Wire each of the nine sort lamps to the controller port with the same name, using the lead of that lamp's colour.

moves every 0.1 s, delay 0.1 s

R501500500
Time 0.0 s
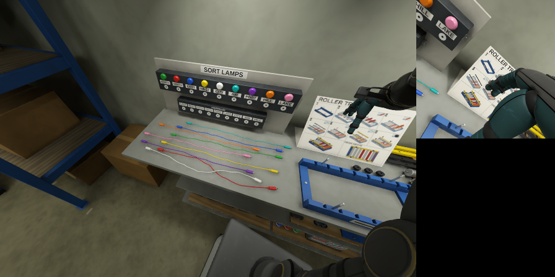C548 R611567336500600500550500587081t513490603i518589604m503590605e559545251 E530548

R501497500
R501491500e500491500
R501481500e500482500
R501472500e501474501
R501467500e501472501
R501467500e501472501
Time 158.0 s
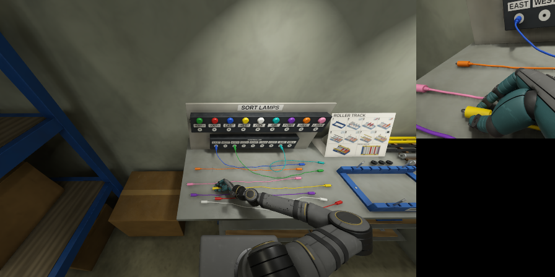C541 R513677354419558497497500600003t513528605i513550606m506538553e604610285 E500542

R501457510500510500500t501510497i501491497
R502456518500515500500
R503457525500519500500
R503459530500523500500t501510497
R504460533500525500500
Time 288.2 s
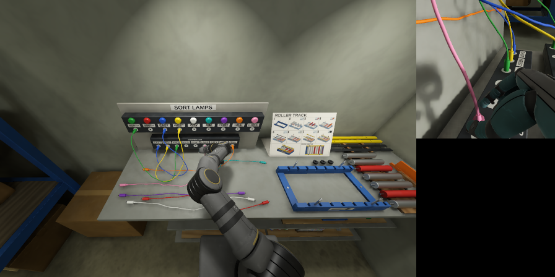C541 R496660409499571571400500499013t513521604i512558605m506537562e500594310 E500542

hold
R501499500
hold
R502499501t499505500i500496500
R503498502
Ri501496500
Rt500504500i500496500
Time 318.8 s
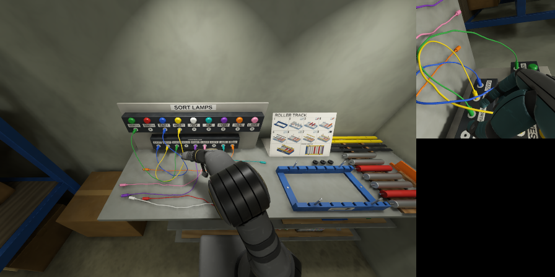C541 R476637375494580559403483515013t513522604i513557605m505536562e516555284 E500542

R479487494486515517500
R477496489486514517500e496499494
R475505484486514517500
R473512480486515517500
R472516476487515517500
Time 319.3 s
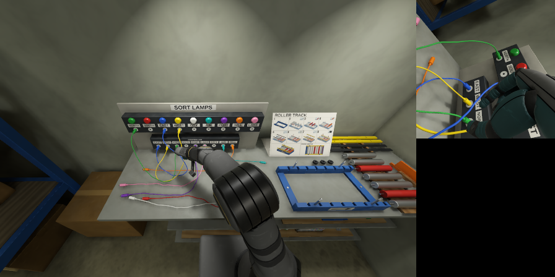C541 R467632372485588545414466539013t513522604i513557605m505536562e517553282 E500542

R472519472487515517500
R472520470486515517500
R472520470486515517500
R472520471486515517500
R472520472486515517500
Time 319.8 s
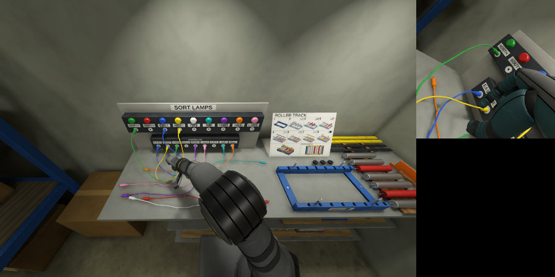C541 R454640359471591531436458564013t513522604i513557605m505536562e510556278 E500542

R472521474486514517500
R472521476486514517500
R472522478486514517500e475517489
R472522480486515517500
R472522482486515517500
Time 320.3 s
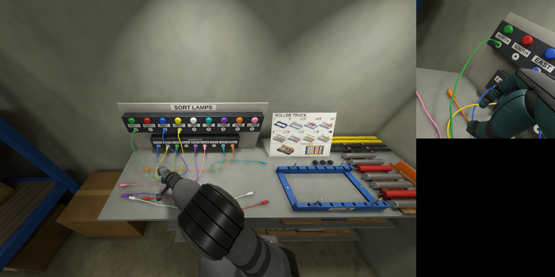C541 R443648350457587522458459581013t513522604i513557605m505536562e503560275 E500542

R472522483486515517500
R473522484486515517500
R473522484486515517500
R472522484486515517500
R472522483486515517500
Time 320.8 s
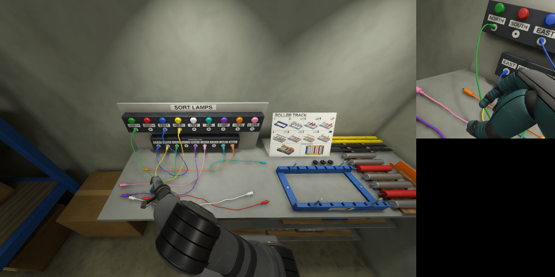C541 R431656342441579516485470594013t513522604i513557605m505536562e494568272 E500542

R472523484486515517500
R472523484486514516500
R472522484487514516500
R474520485488513515500
R480517487490511513500
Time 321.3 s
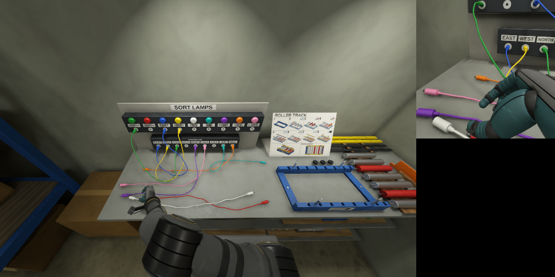C541 R419665336427567515510488599013t513522604i513557605m505536562e486577269 E500542

R486512491492508509500
R492507495
R496503498498502503500
hold
hold
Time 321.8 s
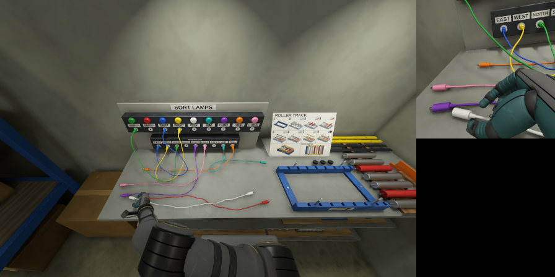C541 R413670332421559517521499598013t513522604i513557605m505536562e483583268 E500542

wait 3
R501499501
R502499502
hold
hold
R501499501
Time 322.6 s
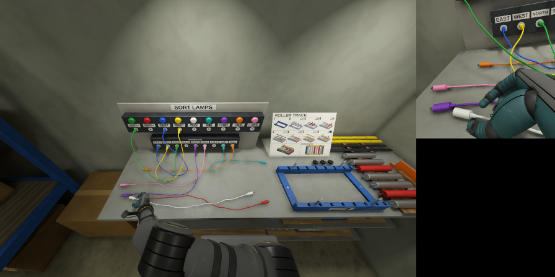C541 R413670332421559518521500598013t513522604i513557605m505536562e483583269 E500542

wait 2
R494503505e496509499
R487508510
R480513516499500500500
R477516519
R479517517
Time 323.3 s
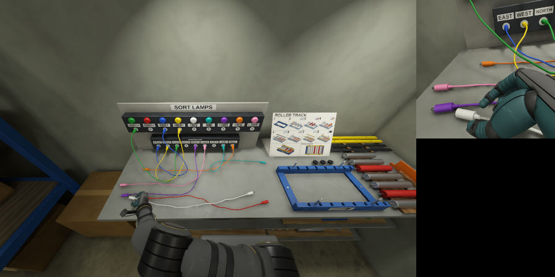C541 R408672336421559517521500598013t513522604i513557605m505536562e481589270 E500542

R484517513
R490514507500500500500
R495512504
hold
hold
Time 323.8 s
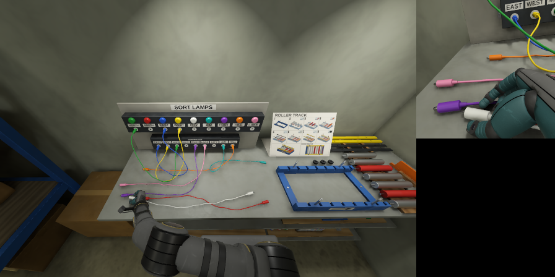C541 R403679340421559517522500598013t513522604i513557605m505536562e479597273 E500542

hold
hold
Rt500504500i500495500
hold
R501501500i500494500
Rt499504500i500494500
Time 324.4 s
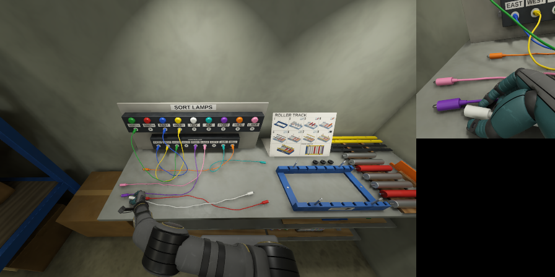C541 R402679340421559517522500598009t513524604i513554606m505536562e479597273 E500542

R500501500i500494500
Rt499504500
Rt500505498i501492497m500500499
Rt501511496i502486494m500500497
Rt501517494i503482492
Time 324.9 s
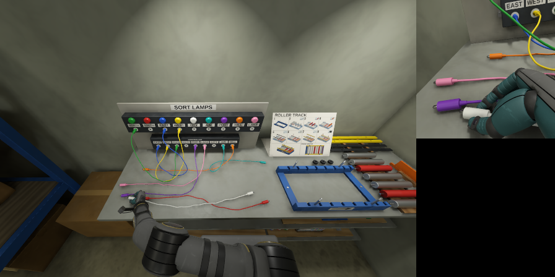C541 R402679340421559517522500598005t513526605i513550606m505537562e479597273 E500542

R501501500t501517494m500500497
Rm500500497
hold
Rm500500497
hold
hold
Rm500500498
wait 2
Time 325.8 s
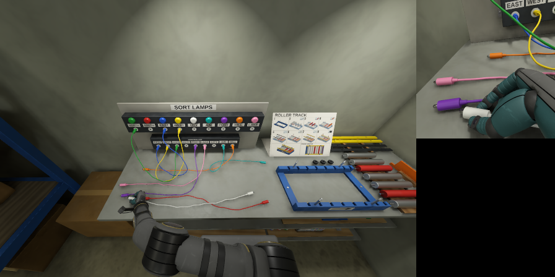C541 R402679340421559517522500598003t514527604i513548605m505537555e479597273 E500542

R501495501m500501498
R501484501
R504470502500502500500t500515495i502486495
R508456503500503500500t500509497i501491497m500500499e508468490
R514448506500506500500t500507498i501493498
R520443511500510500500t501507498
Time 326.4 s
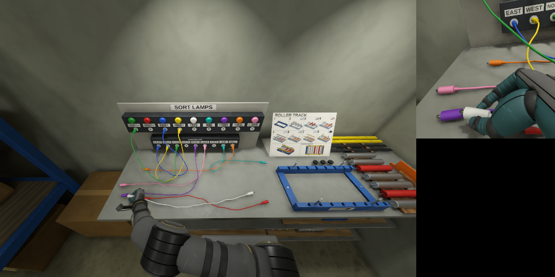C541 R403672340421559518523500597004t513527604i513549606m505538553e480592271 E500542

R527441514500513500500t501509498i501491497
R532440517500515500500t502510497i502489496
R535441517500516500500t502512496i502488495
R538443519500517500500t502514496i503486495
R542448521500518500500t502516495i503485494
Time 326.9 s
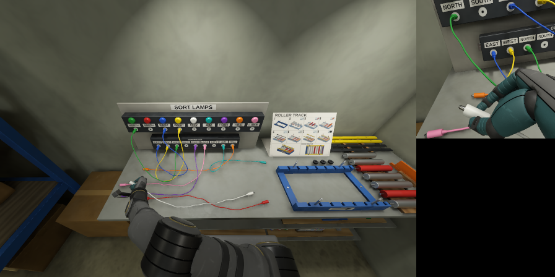C541 R413649345425559531538500592004t513526604i513549605m505538553e488575269 E500542

R545454524499518499500t502517494i503484493
R549462526499518499500i502483493
R553468528500517500500
R557475530500517500500e520482503
R560479531500517500500t505511496i495489495
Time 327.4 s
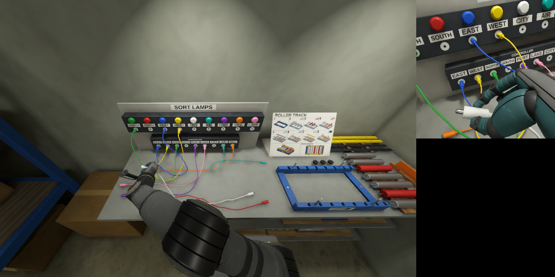C541 R431631355435559548559500581002t511528604i520547605m505538553e499562271 E500542

R561482532500518500500t507506498i494493497
R562484533500518500500i495493497
R563485534500518500500i499493498
R563485534500517500500i500494498
R562487533500517500500
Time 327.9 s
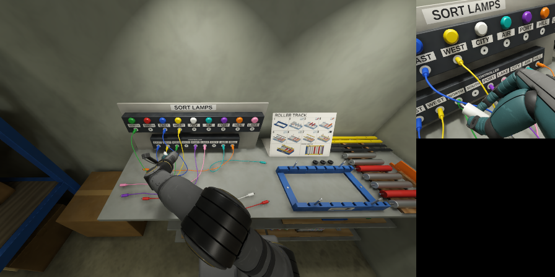C541 R455624368448559562577500564005t516526604i513549605m505538552e506557273 E500542

R561490532500517500500
R559498531500518499500t499508499e501502510
R556507530500518500500
R552518528500517500500
R549529526500517500500
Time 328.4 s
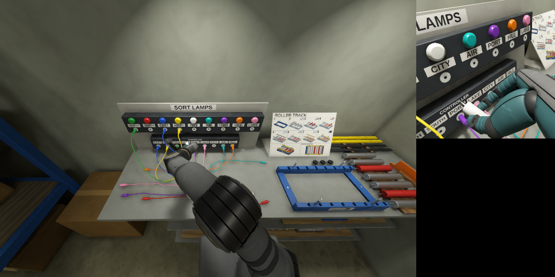C541 R481622382466559573591500542005t516527605i513550606m505538552e509557279 E500542

R546539525500517500500
R543547524500517500500
R542552523500517500500
R541554522500517500500t499508497i501491497e477541532
R539553523500516500500
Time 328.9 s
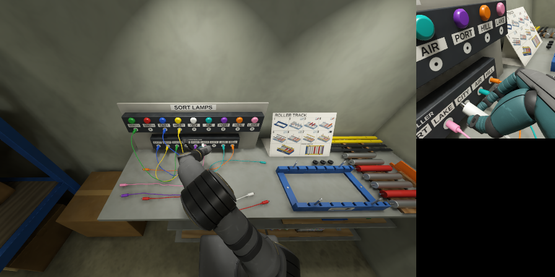C541 R498636392482559579597500522004t515527605i513550606m505538552e502565287 E500542

R534549525500515500500t499510496i502489496
R528542528500512500500t500512496i502488496
R521534532500508500500t500514495i502486495
R514525532500505500500t501515495i503485494
R507517530t501517494i503483493
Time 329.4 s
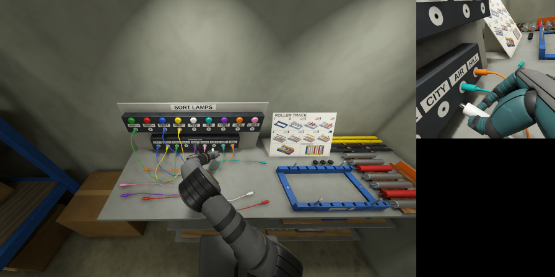C541 R511655402498559581600500503004t514527604i513549605m505538552e497582301 E500542

R504510522
R501505513t500512496i502489496
Rt500507498i501493498
R501500502
hold
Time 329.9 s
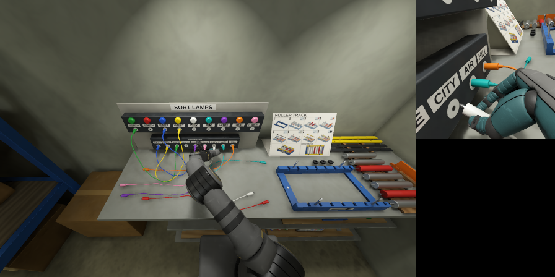C541 R512660410499559581600500501004t514527604i513549606m505538552e500589308 E500542

hold
R501499501493499500500
R502498501485497500500
R502497503479496500500
R502496504477496500500
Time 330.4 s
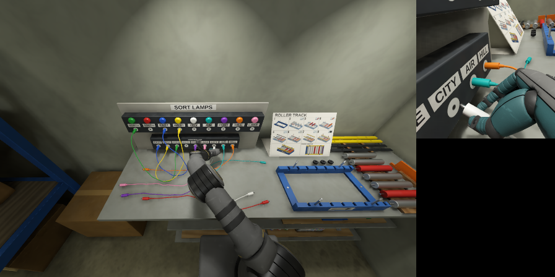C541 R513660410499566575600500502004t514527604i513550606m505538552e504587310 E500542

R502496504479496500500
R501496503483497500500
R501498502489498500500
hold
hold
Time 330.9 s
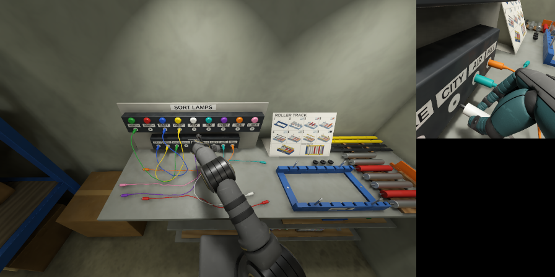C541 R513659411496581558600500506004t514527604i513550606m505538552e510586314 E500542

Rt499508498i501491497
hold
hold
hold
hold
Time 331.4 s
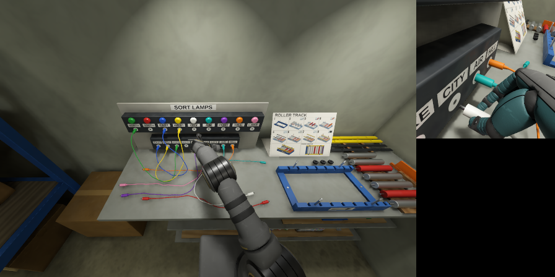C541 R513660411496583556600500507004t513527604i513549606m505538552e511586315 E500542

R502500499
hold
hold
hold
R500499501501503501500
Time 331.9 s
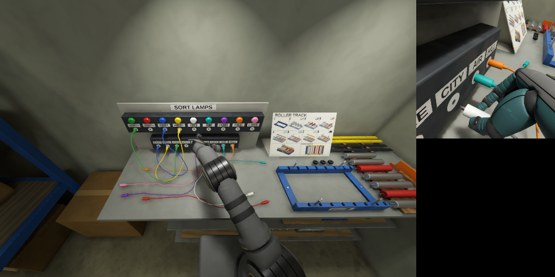C541 R513660411496583556600500507004t513527604i513549606m505538552e511586315 E500542

R500500502503505501500
R500500504503505501500
R500500505
R500499506501502500500
R501500506
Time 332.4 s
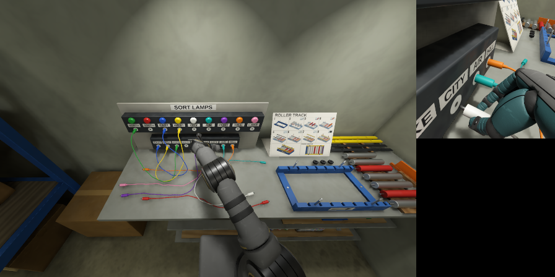C541 R513660412498581559600501502004t513527604i513549606m505538552e510588315 E500542

R500500505501502500500
R500500504502503500500
hold
Rt502508498i501492498
Rt502509497i501492497
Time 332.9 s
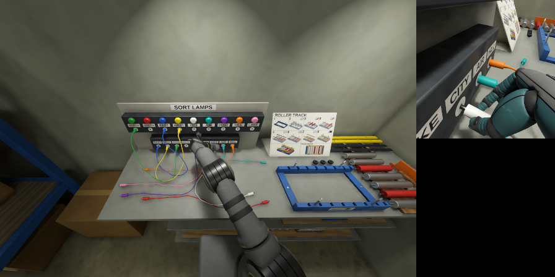C541 R513660414500580560600501499004t512527604i513549606m505538552e510591317 E500542

Rt503511497i502490497
Rt502512496i502488495
Rt503514496i503486495
R501499502500499500500t503522491i504478490m500500501
R501497502500498500500t505530485i506470484
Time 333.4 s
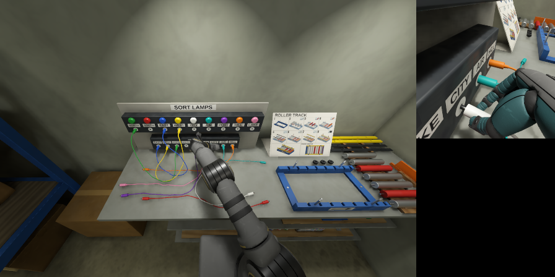C541 R512660414500580560600501498004t513528604i514549606m505538552e510591317 E500542

R501496503501499500500i506470483
R500497505502502500500t505530484i506469482
R499498506503505500500m500500499
R498499508505507500500t506529485
R498500507505506500500
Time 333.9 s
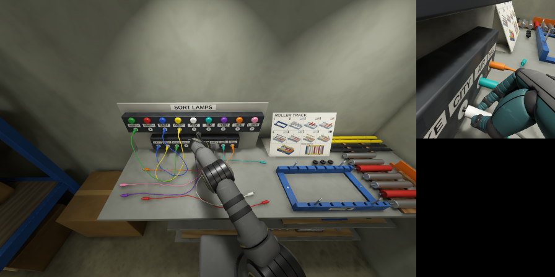C541 R512659415502579561600501496001t511530603i513549606m505538553e510592317 E500542

hold
hold
hold
hold
R500501506
R499501507
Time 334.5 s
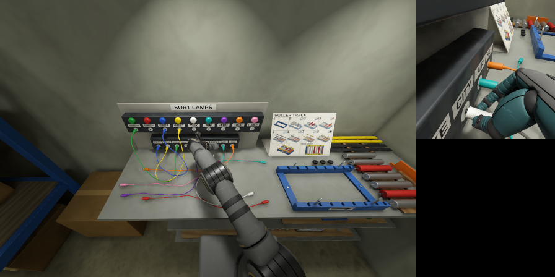C541 R512659416505577564600501492001t510530603i513549605m505538552e510596318 E500542

Rt510529485i507469482
R499501507
hold
hold
hold
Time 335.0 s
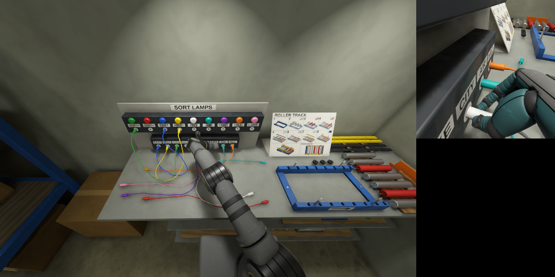C541 R512659417505577564600500492001t510530603i513549606m505538552e510597319 E500542

hold
hold
Rt510527486i507470484
R500502504t505514495i503485494
R500502503t500499500i500499500
